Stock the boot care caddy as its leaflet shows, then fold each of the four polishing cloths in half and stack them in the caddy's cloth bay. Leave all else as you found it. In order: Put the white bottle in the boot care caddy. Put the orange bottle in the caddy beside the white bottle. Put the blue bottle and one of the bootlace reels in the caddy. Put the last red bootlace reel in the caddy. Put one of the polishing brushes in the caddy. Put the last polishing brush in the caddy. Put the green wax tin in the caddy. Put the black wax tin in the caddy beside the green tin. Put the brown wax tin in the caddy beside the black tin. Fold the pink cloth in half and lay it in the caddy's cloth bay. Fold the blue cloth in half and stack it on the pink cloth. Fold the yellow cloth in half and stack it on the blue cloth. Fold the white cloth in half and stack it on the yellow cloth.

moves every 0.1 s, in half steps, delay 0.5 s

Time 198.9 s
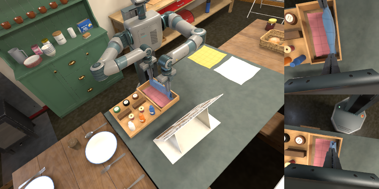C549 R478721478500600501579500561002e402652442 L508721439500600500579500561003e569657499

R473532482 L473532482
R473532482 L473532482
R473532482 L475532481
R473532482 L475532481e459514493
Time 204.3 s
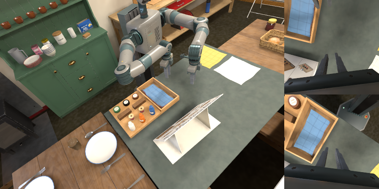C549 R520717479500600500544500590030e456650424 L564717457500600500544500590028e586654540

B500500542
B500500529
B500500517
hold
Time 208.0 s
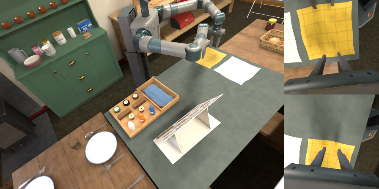C549 R591734542500600500438500578050e555661465 L630734572500600500438500579049e615664655

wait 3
R498510499 L498508499
R500520498500502500500 L500520498
R499538496 L501536496500502498500
R501548496 L503546495
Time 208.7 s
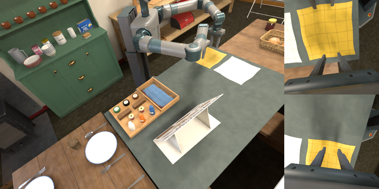C549 R591734541500600500438500578050e555661465 L630734571500600500438500579049e615664655

R499550496500502500500 L503546495
R499542496 L501540496
R498530499 L500530498
R498522499 L500520498
R498514500 L498514499
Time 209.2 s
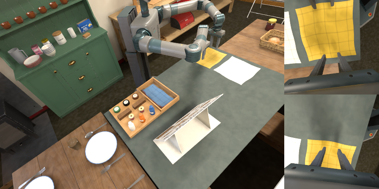C549 R591738541500600500439500579050e555664465 L630738571500600500439500579049e615667654

R498508500 L498510499
R498504500 L498504500500502500500
hold
hold
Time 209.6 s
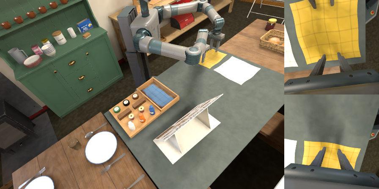C549 R591745540500600500439500579050e554668465 L631745570500600500439500579049e615671654

hold
R498504500500500500494 L498502500500500500495
hold
hold
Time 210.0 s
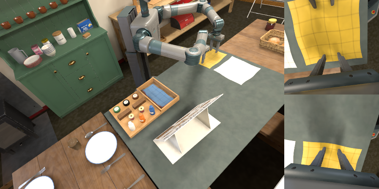C549 R591746540500600500439500579050e554669465 L631747570501600500439500580049e615672654

hold
R498504499500500500495 L498502500500500500495
hold
hold
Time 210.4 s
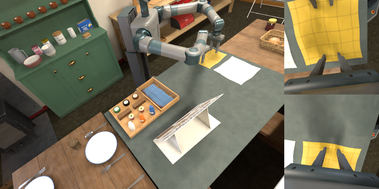C549 R591746540500600500439500579044e554669465 L631747570501600500439500580045e615672654

hold
R498504499500500500494 L498502500500500500494
hold
hold
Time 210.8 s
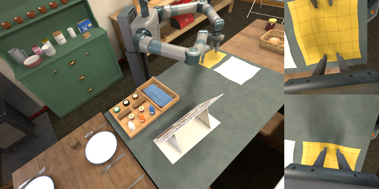C549 R591746540499600500439500579040e554669465 L631747570501600500439500579040e615672654

hold
R498504499500500500495 L498502499500500500495
hold
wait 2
R498504500500500498494 L498502500498500500495
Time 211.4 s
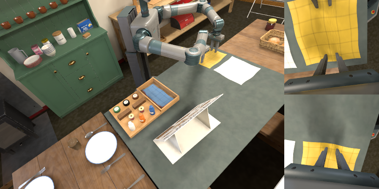C549 R591746540499600500439500579034e554669465 L631747570501600500439500579034e615672654

hold
hold
hold
R498504499500500500495 L498502500500500500494
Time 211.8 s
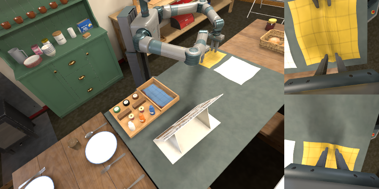C549 R591746540499600500439500579030e554669465 L631747570501600500439500579030e615672653

hold
R500504498500500500495 L498502499500500500495
hold
R500504498500500500495 L500502498500502500495
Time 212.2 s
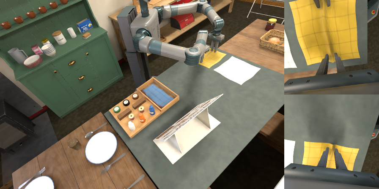C549 R591746540500600500439500579024e554669465 L631747570500600499439501579025e615672654

hold
R498504499500500500497 L498502500500500500497
hold
R498504499500500500497 L498502500500500500504
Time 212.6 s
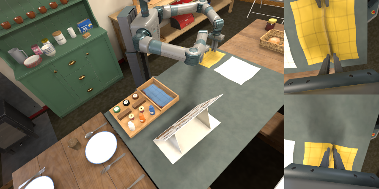C549 R591746540500600500439500579015e554669465 L630747570500600500439501579015e615672654

hold
L498502500500500500497
hold
hold
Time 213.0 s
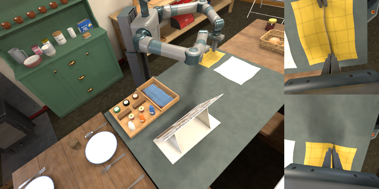C549 R591746540499600500439499579006e554669465 L631747570500600500439501580004e615672654

hold
R498498499 L498496500
R498490499 L498488500500500500504
R498476499 L498474500
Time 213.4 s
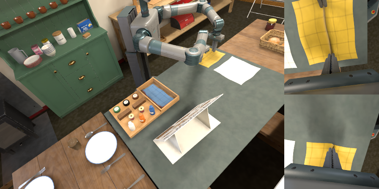C549 R591746540499600500439499579002e554669465 L631747570501600500439501579002e615672654

R498460499 L498458500e502472500
R498448499 L498448500
R496442501 L498442500
R496438499 L496438499
R496434499 L495434497
R493430496e498454499 L493430496
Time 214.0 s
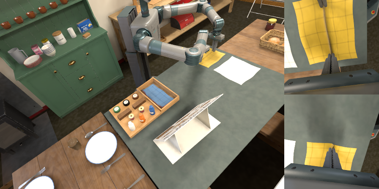C549 R591745540499600500439499579002e554667464 L631744570500600500439501579002e615670654

R491426496 L491428496
R490426494 L490424494
R488426494500502500500 L490426492
R484426493500504500500 L489426486500504500500
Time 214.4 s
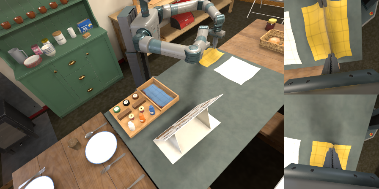C549 R591735540500600500439500579002e554661464 L630735570501600499439501579002e615664654

R477426489500508500500 L485426479500508500500
R462430486500514500500 L478428466500516500500
R451432483500522500500 L469432456502522500500
R443442483500528500500 L466442444502526500500
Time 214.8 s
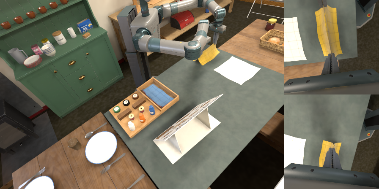C549 R590723539500600500439500579002e553653463 L629723569501600499439501579002e615657654

R439454485500530502500 L465452438500530500500
R440470489500532502500 L465468436500534500500e499482434
R442482491499534502500e475476481 L467482436500536500500e498486437
R443490495499536502500 L465492436500536500500
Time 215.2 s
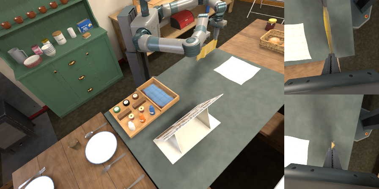C549 R586710538500600500444500583002e549645460 L627710565500600499444501583002e615651649

R445494494500538502500 L464494434500536500500
R446496496500538500500 L462494435498536500500
R448496496500538500500 L462496433498538500500
R450496497500536500500 L460496433498538499500
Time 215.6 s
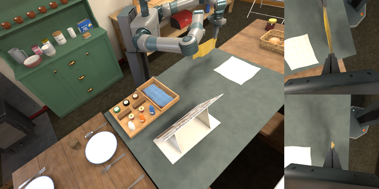C549 R576703535500600501460500591002e545640456 L621703555500600500460500592002e615647638

R452496497500536502500 L458496436500538498500
R456496498500536502500 L459496438500536498500
R461496499500534500500 L460496442500532500500
R469496499500526500500 L467496454498526500500e489496451
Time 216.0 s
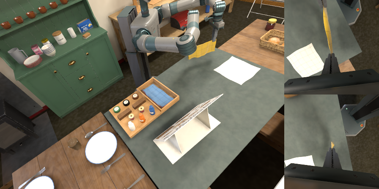C549 R567702534500600500481500598002e541636453 L615702544500600500480500598002e614647627

R477498499500518500500 L476496469498518500500
R488498501 L486498485
hold
L498498500500502500500
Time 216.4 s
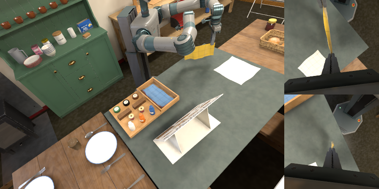C549 R559702533500600500502500600002e538634451 L609701532500600500503500600003e612647615

R499498502
hold
hold
hold
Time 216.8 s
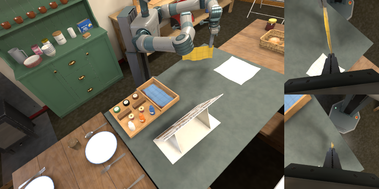C549 R556701533500600501513499599002e537633451 L605701527500600499513501599003e611646611

R499498502 L499498504
R499498504
R499498504500502500500
hold
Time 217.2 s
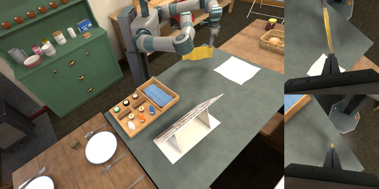C549 R556701533500600500513500599002e537633451 L605701527500600500513500599003e611646611

hold
hold
hold
B500500496
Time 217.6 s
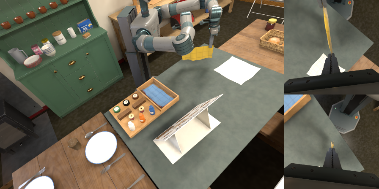C549 R556701533500600500513500599002e537633451 L605701527500600500513500599003e611646611

B500500486
B500500474
B500500461
B500500450
B500500440
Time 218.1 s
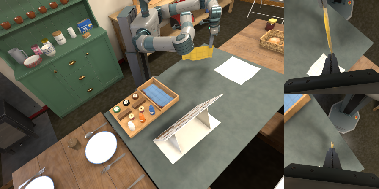C549 R556701533500600500514500599002e537633451 L605701527500600499514501599003e611646611

B500500432
B500500426
B500500421
B500500418
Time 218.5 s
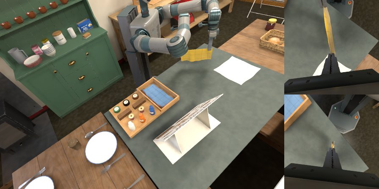C549 R550701525500600500524500597002e522633445 L598701513500600499524501597003e613646596

B499500417
B499500418
B500500422
R499498504 B500500427
